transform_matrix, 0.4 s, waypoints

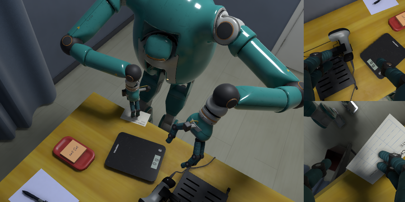R 281 -31 19, -2 -3 -100, 64 77 -4, 87, tips 0 -52 146, 12 53 147, -12 51 147. L 498 291 259, 51 -23 -83, -49 -87 -6, 81, tips 0 50 145, 12 -48 147, -12 -49 147. Camera 875 361 963, -56 -27 -78, -51 85 7
right matrix: -0.768 0.640 -0.025 0.281 0.641 0.767 -0.033 -0.031 -0.002 -0.041 -0.999 0.019; gripper: 0.087; thumb: 0.000 -0.052 0.146; index: 0.012 0.053 0.147; middle: -0.012 0.051 0.147
left matrix: 0.704 -0.492 0.513 0.498 -0.438 -0.869 -0.232 0.291 0.559 -0.061 -0.827 0.259; gripper: 0.081; thumb: 0.000 0.050 0.145; index: 0.012 -0.048 0.147; middle: -0.012 -0.049 0.147

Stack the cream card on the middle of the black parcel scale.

right matrix: -0.767 0.641 -0.017 0.281 0.641 0.767 -0.032 -0.032 -0.008 -0.036 -0.999 0.017; gripper: 0.084; index: 0.012 0.048 0.147; middle: -0.012 0.050 0.146
left matrix: 0.704 -0.492 0.513 0.498 -0.438 -0.869 -0.232 0.291 0.559 -0.062 -0.827 0.259; gripper: 0.082; index: 0.012 -0.049 0.147; middle: -0.012 -0.050 0.147
